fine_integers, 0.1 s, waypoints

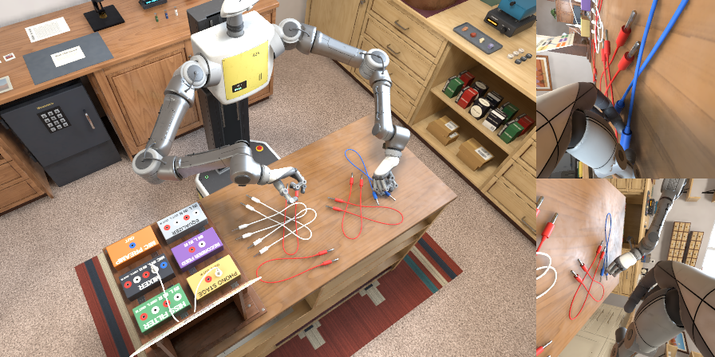R 686 -165 193, 80 23 -56, -27 96 0, 12, tips 16 31 122, 18 71 124, 7 47 80, -11 43 71. L 795 223 0, 71 -6 -71, 9 100 0, 12, tips 16 -31 122, 18 -71 123, 7 -47 80, -11 -43 71. Base. Camera 1149 -649 1288, -44 33 -83, 58 82 2
68633,-16483,19324,-2954,21439,1593,1192,1642,3066,12205,1788,7104,12393,711,4653,7955,-1076,4323,7109,79495,22289,25,1017,23526,-382,1178,1642,-3085,12236,1778,-7100,12323,717,-4668,8008,-1059,-4332,7105,0,0,0

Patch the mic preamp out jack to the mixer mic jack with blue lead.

68665,-16410,19307,-3081,21496,1610,1220,1607,3059,12200,1800,7109,12296,710,4687,7916,-1079,4342,7084,79521,22291,-42,992,23596,-431,509,1743,-3596,12237,1877,-6703,12420,714,-4677,7985,-1065,-4345,7066,2,50,5
